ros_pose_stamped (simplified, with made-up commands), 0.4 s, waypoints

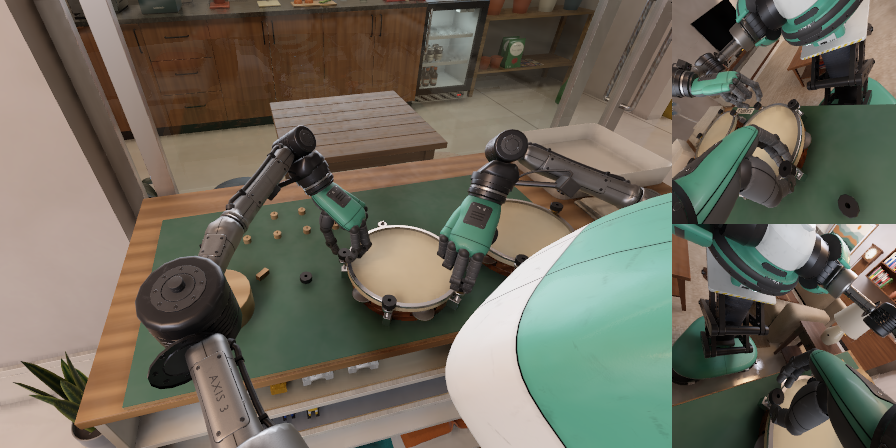R 474 -94 100, -1 0 -100, -68 73 1, 31, tips 15 24 124, 23 70 125, 6 70 125, -10 40 66, -21 39 59. L 600 99 83, -1 0 -100, 66 75 -1, 18, tips 15 -32 123, 23 -64 125, 6 -65 125, -10 -43 56, -22 -42 51. Base. Camera 112 214 569, 75 -16 -64, -22 -98 -1
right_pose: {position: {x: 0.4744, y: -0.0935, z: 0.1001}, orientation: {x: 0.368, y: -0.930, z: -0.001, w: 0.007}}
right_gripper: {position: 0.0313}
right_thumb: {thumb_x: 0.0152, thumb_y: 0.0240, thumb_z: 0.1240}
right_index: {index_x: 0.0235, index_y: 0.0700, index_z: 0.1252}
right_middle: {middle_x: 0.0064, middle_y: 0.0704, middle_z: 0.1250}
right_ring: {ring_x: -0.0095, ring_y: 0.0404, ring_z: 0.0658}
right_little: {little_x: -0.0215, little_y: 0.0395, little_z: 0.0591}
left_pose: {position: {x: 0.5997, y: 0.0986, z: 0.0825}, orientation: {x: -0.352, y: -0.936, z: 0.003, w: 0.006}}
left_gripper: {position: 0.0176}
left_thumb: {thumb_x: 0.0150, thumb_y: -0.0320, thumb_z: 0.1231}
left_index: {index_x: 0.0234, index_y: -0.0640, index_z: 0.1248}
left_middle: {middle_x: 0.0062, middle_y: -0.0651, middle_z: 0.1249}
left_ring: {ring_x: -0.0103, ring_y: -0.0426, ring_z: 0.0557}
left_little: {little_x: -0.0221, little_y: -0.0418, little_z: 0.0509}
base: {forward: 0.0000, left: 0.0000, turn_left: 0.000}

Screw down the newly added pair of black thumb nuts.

right_pose: {position: {x: 0.4747, y: -0.0926, z: 0.0839}, orientation: {x: 0.368, y: -0.930, z: 0.005, w: 0.004}}
right_gripper: {position: 0.0062}
right_thumb: {thumb_x: 0.0153, thumb_y: 0.0342, thumb_z: 0.1230}
right_index: {index_x: 0.0236, index_y: 0.0630, index_z: 0.1243}
right_middle: {middle_x: 0.0064, middle_y: 0.0640, middle_z: 0.1241}
right_ring: {ring_x: -0.0095, ring_y: 0.0404, ring_z: 0.0628}
right_little: {little_x: -0.0215, little_y: 0.0395, little_z: 0.0571}
left_pose: {position: {x: 0.5996, y: 0.0985, z: 0.0965}, orientation: {x: -0.337, y: -0.942, z: 0.003, w: 0.006}}
left_gripper: {position: 0.0211}
left_thumb: {thumb_x: 0.0159, thumb_y: -0.0306, thumb_z: 0.1232}
left_index: {index_x: 0.0236, index_y: -0.0669, index_z: 0.1247}
left_middle: {middle_x: 0.0061, middle_y: -0.0664, middle_z: 0.1250}
left_ring: {ring_x: -0.0103, ring_y: -0.0416, ring_z: 0.0557}
left_little: {little_x: -0.0221, little_y: -0.0408, little_z: 0.0509}
base: {forward: -0.0001, left: -0.0001, turn_left: 0.000}
